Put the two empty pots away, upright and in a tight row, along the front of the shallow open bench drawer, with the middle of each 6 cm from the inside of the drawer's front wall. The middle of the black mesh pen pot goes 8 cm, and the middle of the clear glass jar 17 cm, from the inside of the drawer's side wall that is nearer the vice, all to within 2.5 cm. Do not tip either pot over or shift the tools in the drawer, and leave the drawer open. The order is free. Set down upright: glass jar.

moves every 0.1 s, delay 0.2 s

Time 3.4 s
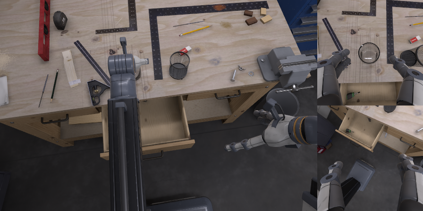C570 R562648289462590521574516565126t500425646i512574647m488574647e583603253 L472676363494582557600500509093t500555646i512445647m488445647e479626303

L499531510
L499522507
L499513504
L499506501
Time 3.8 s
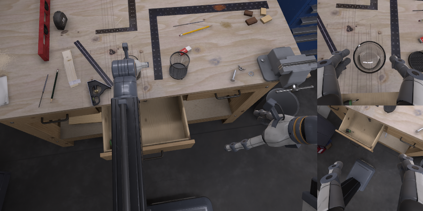C570 R562648289462590521574516565126t500425646i512574647m488574647e583603253 L471690367495582557600500509093t500555646i512445647m488445647e478637307

L500501499
hold
hold
hold
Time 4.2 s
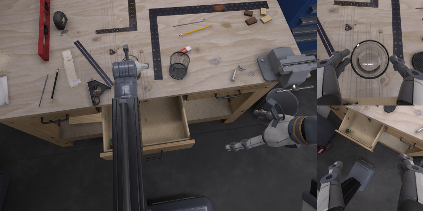C570 R562648289462590521574516565126t500425646i512574647m488574647e583603253 L471692368495582557600500509093t500555646i512445647m488445647e478641309

hold
Lt500493500i500508500m500508500
Lt500489500i500511500m500511500
Li500511500m500511500
Lt500493500i500511500m500511500
Lt500496500i500512500m500512500
